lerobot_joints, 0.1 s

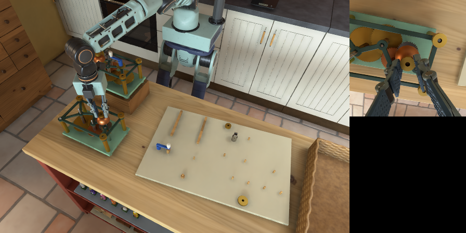R joints -11 63 -42 50 38 77 133, 693 -67 986, 0 0 -100, -44 90 0, 25. Torso joints 403. Base. Camera 1120 446 1703, -58 -26 -77, -43 90 1
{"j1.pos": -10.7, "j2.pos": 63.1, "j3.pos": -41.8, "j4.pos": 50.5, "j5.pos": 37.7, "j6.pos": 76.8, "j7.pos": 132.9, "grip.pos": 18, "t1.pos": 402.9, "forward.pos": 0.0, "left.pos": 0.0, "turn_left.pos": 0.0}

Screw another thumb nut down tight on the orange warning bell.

{"j1.pos": -11.1, "j2.pos": 63.2, "j3.pos": -42.9, "j4.pos": 50.8, "j5.pos": 38.7, "j6.pos": 77.1, "j7.pos": 126.5, "grip.pos": 28, "t1.pos": 402.0, "forward.pos": 0.0, "left.pos": 0.0, "turn_left.pos": 0.0}
